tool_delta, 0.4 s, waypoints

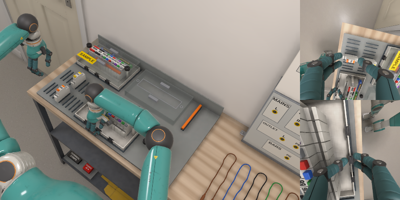R -160 1076 641, -2 100 -4, -64 -4 -77, 13, tips 0 -14 145, 12 16 147, -12 17 147. L -405 940 850, 0 100 0, 46 0 89, 38, tips 0 28 146, 12 -27 147, -12 -27 147. Base. Camera 1126, 4 80 60, 100 -6 0

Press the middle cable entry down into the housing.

R500531480493500495505t500496500i500502500m500501500 L500500500500500500499t500500500i500500500m500500500
